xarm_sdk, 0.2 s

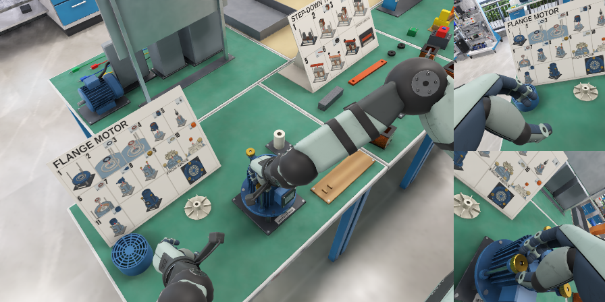R 531 -23 187, 1 0 -100, 95 -30 1, 18, tips 5 24 104, 21 56 105, 4 53 104, -8 34 50. L 502 226 229, 22 -46 -86, -90 -43 0, 38, tips 13 -14 104, 20 -65 106, 5 -65 106, -8 -34 56. Base. Camera 179 297 902, 53 -35 -77, -64 -76 -10
right.set_servo_cartesian([531.0, -22.6, 186.9, 179.4, 0.0, 72.7])
right.set_gripper_position(189)
right.move_thumb(4.7, 23.8, 103.9)
right.move_index(20.8, 55.9, 105.2)
right.move_middle(4.5, 52.8, 103.9)
right.move_ring(-8.4, 34.3, 49.6)
left.set_servo_cartesian([502.4, 225.6, 228.8, -179.9, -30.6, -64.4])
left.set_gripper_position(404)
left.move_thumb(12.8, -13.8, 104.5)
left.move_index(19.9, -65.0, 105.6)
left.move_middle(4.8, -64.6, 105.7)
left.move_ring(-8.5, -33.6, 55.5)
base.move(0.0, 0.0, 0.0)

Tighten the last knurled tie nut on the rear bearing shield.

right.set_servo_cartesian([531.3, -21.5, 186.5, 179.9, -0.1, 72.7])
right.set_gripper_position(232)
right.move_thumb(8.7, 21.8, 103.9)
right.move_index(20.8, 59.9, 105.2)
right.move_middle(4.5, 56.8, 103.9)
right.move_ring(-8.4, 34.3, 49.8)
left.set_servo_cartesian([502.5, 225.8, 228.6, -179.9, -30.6, -64.4])
left.set_gripper_position(403)
left.move_thumb(12.9, -14.0, 104.5)
left.move_index(20.0, -65.0, 105.6)
left.move_middle(4.8, -64.6, 105.6)
left.move_ring(-8.5, -33.6, 55.6)
base.move(0.0, 0.1, 0.0)
